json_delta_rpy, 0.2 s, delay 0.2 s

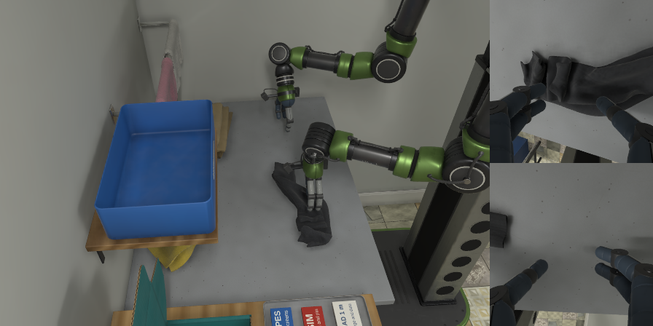R 433 -300 92, 0 0 -100, 17 -99 0, 60, tips 0 -39 145, 12 38 147, -12 37 146. L 394 57 72, 0 26 -97, 0 -97 -26, 64, tips 0 41 146, 12 -40 147, -12 -40 147. Base. Camera 599 876 1001, -1 -73 -68, -100 4 -3

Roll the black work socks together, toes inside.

{"right": {"grip": 0.48}, "left": {"position": {"x": -0.6, "y": 0.9, "z": 0.0}, "rotation": {"roll": -4.0, "pitch": 0.2, "yaw": -0.1}, "grip": 0.55}}
